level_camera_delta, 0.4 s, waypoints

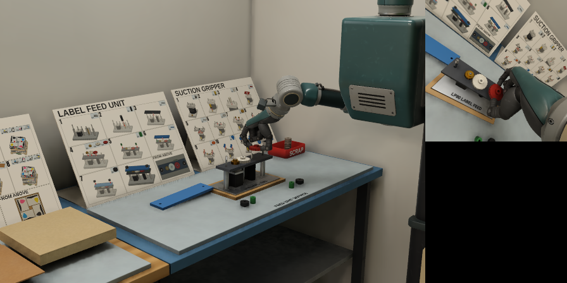R 133 476 1669, 0 100 0, -72 -1 69, 21, tips 17 22 106, 17 71 108, 6 45 63, -10 42 56, -22 41 51. Base. Camera 597, 0 26 97, 100 0 0

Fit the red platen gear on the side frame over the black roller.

R487506511500500500485t500505499i501493498m500500500r501500500l500500500 B500500500
